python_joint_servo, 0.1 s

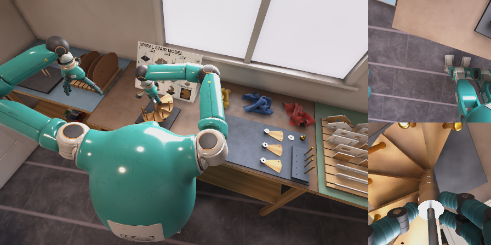R joints 103 25 -81 92 85 -89 46, 441 37 151, 17 -12 -98, 74 67 4, 20, tips 0 -20 145, 12 18 146, -12 17 146. L joints 89 100 -50 123 -63 102 -40, 321 331 326, 0 0 -100, 0 -100 0, 126, tips 0 75 145, 12 -74 147, -12 -74 147. Torso joints 476. Base. Camera -289 -164 992, 57 3 -82, 6 -100 0
right.servo_j([1.805, 0.443, -1.421, 1.601, 1.488, -1.546, 0.803])
right.gripper.move(0.020)
right.move_thumb(0.000, -0.020, 0.145)
right.move_index(0.012, 0.018, 0.146)
right.move_middle(-0.012, 0.017, 0.146)
left.servo_j([1.548, 1.743, -0.878, 2.150, -1.093, 1.784, -0.696])
left.gripper.move(0.126)
left.move_thumb(0.000, 0.075, 0.145)
left.move_index(0.012, -0.074, 0.147)
left.move_middle(-0.012, -0.074, 0.147)
torso.move(0.476)
base.move(0.000, 0.000, 0.000)

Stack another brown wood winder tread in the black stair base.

right.servo_j([1.804, 0.443, -1.422, 1.602, 1.487, -1.545, 0.804])
right.gripper.move(0.024)
right.move_thumb(0.000, -0.021, 0.145)
right.move_index(0.012, 0.021, 0.146)
right.move_middle(-0.012, 0.020, 0.146)
